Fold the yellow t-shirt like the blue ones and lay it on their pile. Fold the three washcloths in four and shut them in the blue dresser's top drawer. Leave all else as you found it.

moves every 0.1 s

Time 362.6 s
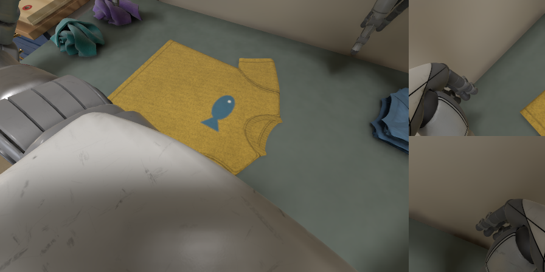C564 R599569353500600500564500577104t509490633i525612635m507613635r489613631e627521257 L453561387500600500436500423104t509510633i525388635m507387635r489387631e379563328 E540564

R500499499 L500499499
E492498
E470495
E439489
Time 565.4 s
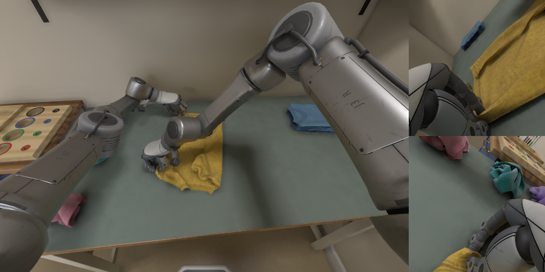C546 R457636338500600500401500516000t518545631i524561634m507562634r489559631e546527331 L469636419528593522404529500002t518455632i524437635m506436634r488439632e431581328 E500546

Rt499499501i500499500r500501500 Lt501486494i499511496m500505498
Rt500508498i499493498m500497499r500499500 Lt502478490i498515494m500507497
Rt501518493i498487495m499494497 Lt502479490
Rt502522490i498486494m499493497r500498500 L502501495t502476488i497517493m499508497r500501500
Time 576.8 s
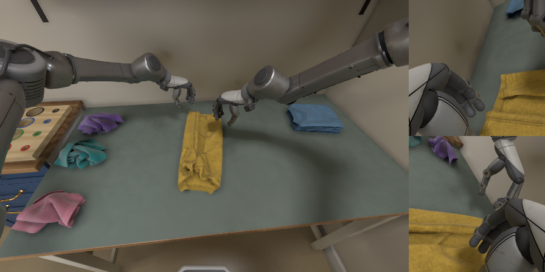C546 R520610379494600505425492565037t514525634i525577635m507577635r489578632e598511317 L479613409507600505424509436036t514475634i525423636m507423635r488422632e406537326 E500546

R500509537500517499500 L504506502499483502500
R499512538500517499500t500499500m500501500 L504508503499484501500t500501500i500499500m500499500r500499500
R497514540499517498500 L505510503498484501500
R495516541499517498500t500499500i500501500r500501500 L506511503498483502500t500501500
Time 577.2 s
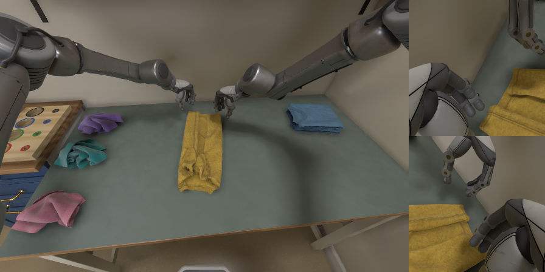C546 R520615396496600503443495582038t514524634i525578635m507578636r489579632e583512323 L481617410504600504442505419038t514476634i525422636m507422635r488421632e415529328 E500546

R493517541500516498500 L507512503499484502500
R493517539500515499500e454525516 L508512503499485502500t500501500
R494511526500510499500e469523511 L506508503500490502500
R497505509
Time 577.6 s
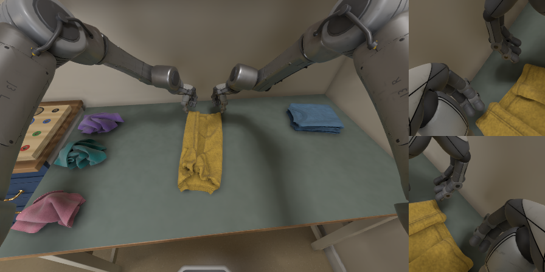C546 R518621411498600502460497591039t514523634i525579635m507578636r489579632e567518328 L483622412502600502459503409039t514477634i525422636m507422635r488421632e431522329 E500546

hold
hold
L500499498500500500500
hold
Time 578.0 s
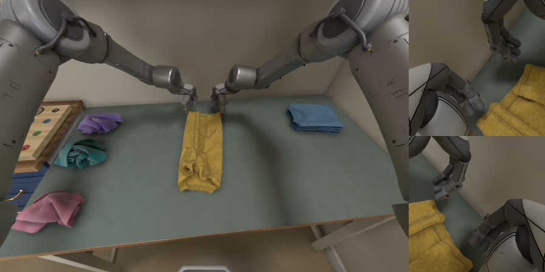C546 R517621412499600503461497592039t514523634i525579635m507578636r489579632e566519328 L483622412501600503460503408039t514477634i525422636m507422635r488421632e432521329 E500546

hold
R501500499
hold
hold
